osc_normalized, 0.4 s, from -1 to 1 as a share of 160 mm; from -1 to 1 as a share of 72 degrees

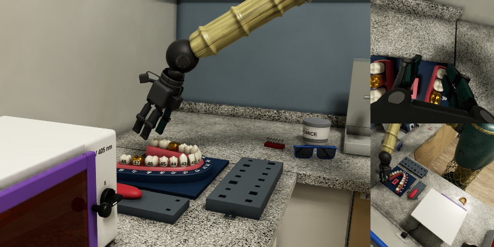R 958 -166 104, 44 10 -89, 21 -98 0, 59. Base. Camera 117 578 380, 67 -71 -23, -72 -69 2

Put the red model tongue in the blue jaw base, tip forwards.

[-0.338, 0.552, 0.005, -0.035, 0.132, 0.047, -0.06, 0.000, 0.000, 0.000]
